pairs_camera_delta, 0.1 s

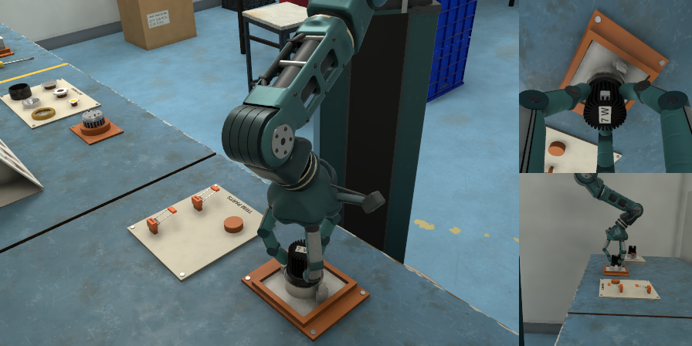R 64 125 713, 5 84 54, -75 39 -53, 39, tips 0 -28 151, 23 13 152, -24 14 151. Base. Camera 555, -5 -84 -54

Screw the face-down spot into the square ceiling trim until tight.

position x=+0 y=+0 z=+0 rotation rx=+1.2 ry=+21.9 rz=+14.0 grip=-15 thumb thumb_x=+0 thumb_y=+21 thumb_z=-9 index index_x=-27 index_y=-16 index_z=-16 middle middle_x=+27 middle_y=-15 middle_z=-15
